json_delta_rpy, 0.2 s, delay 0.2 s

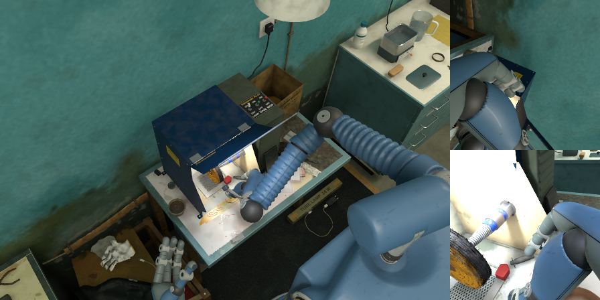R 644 -65 78, 58 10 -81, 18 -98 0, 49, tips 27 23 198, 26 126 200, 11 70 120, -18 65 107. L 416 359 420, 41 -71 57, -80 1 60, 154, tips 27 18 196, 37 -165 199, 7 -167 200, -22 -169 194. Camera -36 523 1638, 45 -35 -82, -62 -79 -1

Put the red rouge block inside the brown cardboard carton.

{"right": {"position": {"x": 23.7, "y": -1.2, "z": -12.5}, "rotation": {"roll": 0.2, "pitch": -0.8, "yaw": -0.6}, "grip": 0.23, "thumb": {"thumb_x": 0.1, "thumb_y": 3.3, "thumb_z": 0.0}, "index": {"index_x": 0.1, "index_y": -4.1, "index_z": 0.0}}}
